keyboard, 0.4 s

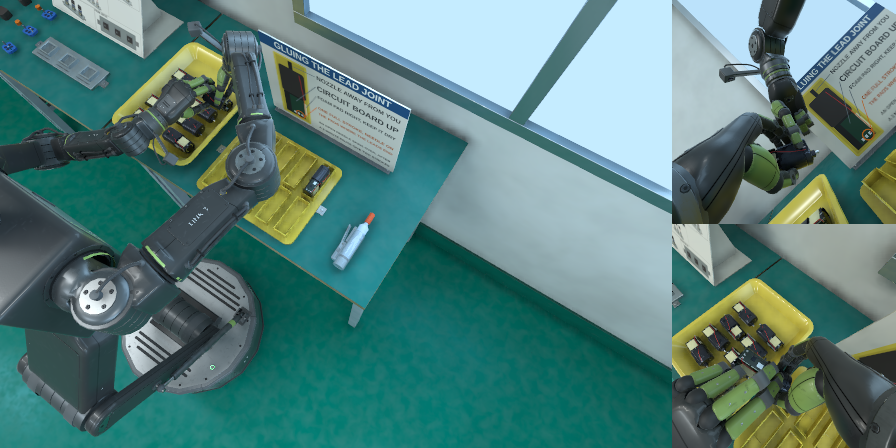R -296 835 677, -51 80 -32, 14 45 88, 27, tips 15 25 124, 24 67 125, 6 67 125, -9 40 59, -21 40 53. L -324 829 673, 47 59 65, -51 79 -34, 37, tips 15 -20 124, 24 -72 125, 6 -73 125, -10 -43 56, -22 -41 51. Base. Camera 1797, 0 93 36, 100 0 0

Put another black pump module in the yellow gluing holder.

R> f1 x15 ring -1 1 0 little 0 1 -2 L> a1 r1 s1 z10 thumb 0 12 1 index 0 -8 1 middle 0 -9 1
